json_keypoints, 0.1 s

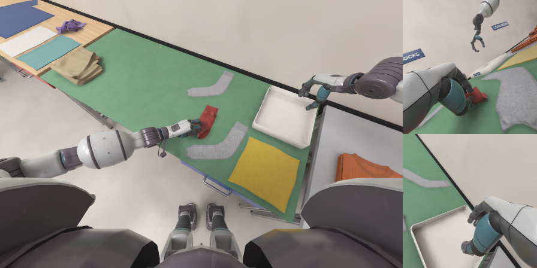R 535 -480 1026, 1 0 -100, 100 1 1, 55, tips 21 20 153, 30 96 155, 6 96 154. L 476 28 836, 29 -58 -76, -35 68 -65, 9, tips 23 -50 148, 30 -76 152, 6 -84 152. Base. Head 0 63. Camera 111 0 1514, 45 0 -89, 0 -100 0
{"right": {"points": [534.0, -480.3, 1146.2, 497.1, -480.5, 1026.0, 572.6, -479.8, 1026.5], "thumb": [21.2, 20.2, 153.0], "index": [29.8, 95.8, 154.5], "middle": [5.5, 96.3, 154.2]}, "left": {"points": [441.4, 97.7, 927.3, 470.8, 38.3, 826.2, 481.1, 18.4, 845.1], "thumb": [23.3, -50.1, 147.6], "index": [29.6, -76.1, 151.7], "middle": [5.8, -83.8, 152.2]}, "base": [0.0, 0.0, 0.000], "head": [0.001, 1.099]}

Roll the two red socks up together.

{"right": {"points": [534.0, -480.4, 1146.1, 496.9, -480.5, 1025.9, 572.8, -479.8, 1026.4], "thumb": [21.1, 19.9, 153.1], "index": [29.8, 96.0, 154.6], "middle": [5.5, 96.8, 154.4]}, "left": {"points": [441.3, 97.1, 925.6, 467.0, 44.8, 817.8, 484.7, 10.8, 850.1], "thumb": [21.6, -34.4, 152.7], "index": [29.6, -82.1, 154.5], "middle": [5.8, -84.2, 154.0]}, "base": [-0.1, 0.0, 0.000]}
